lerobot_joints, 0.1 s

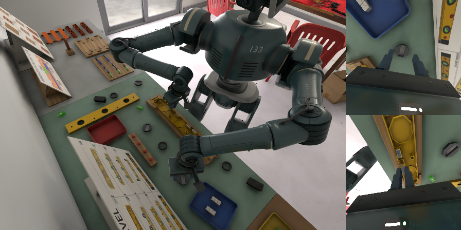R joints 77 44 -90 138 -98 102 24, 267 -173 65, -7 -21 -98, 94 -34 0, 9. L joints 97 10 -114 71 -76 71 -83, 528 33 48, 0 -1 -100, 63 -77 0, 51. Torso joints 367. Base. Camera 776 105 707, -56 -30 -77, -52 85 5
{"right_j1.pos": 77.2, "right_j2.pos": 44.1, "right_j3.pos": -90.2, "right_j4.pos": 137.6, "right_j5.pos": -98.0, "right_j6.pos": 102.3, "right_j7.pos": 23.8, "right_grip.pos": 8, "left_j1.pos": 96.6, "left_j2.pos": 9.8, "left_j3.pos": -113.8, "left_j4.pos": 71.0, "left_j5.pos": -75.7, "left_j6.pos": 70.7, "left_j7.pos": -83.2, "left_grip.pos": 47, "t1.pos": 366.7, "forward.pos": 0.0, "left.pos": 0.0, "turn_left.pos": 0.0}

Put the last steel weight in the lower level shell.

{"right_j1.pos": 77.4, "right_j2.pos": 43.2, "right_j3.pos": -91.8, "right_j4.pos": 136.8, "right_j5.pos": -98.5, "right_j6.pos": 102.1, "right_j7.pos": 24.1, "right_grip.pos": 5, "left_j1.pos": 96.5, "left_j2.pos": 9.8, "left_j3.pos": -113.8, "left_j4.pos": 70.9, "left_j5.pos": -75.8, "left_j6.pos": 70.6, "left_j7.pos": -83.2, "left_grip.pos": 47, "t1.pos": 367.7, "forward.pos": -0.1, "left.pos": 0.1, "turn_left.pos": 0.0}
